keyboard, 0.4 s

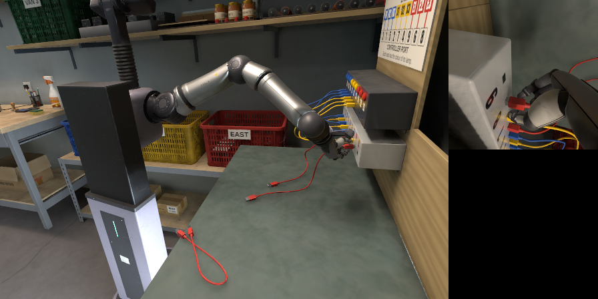R 371 336 760, 87 5 49, -11 99 9, 11, tips 10 24 104, 12 58 106, 6 37 58, -9 35 52. Base. Camera 521, -3 39 92, 100 7 0

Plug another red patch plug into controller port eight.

> a11 f2 w5 k2 e1 j1 x1 thumb 1 1 0 index 0 -1 0 middle 0 -1 2 ring 0 -1 1
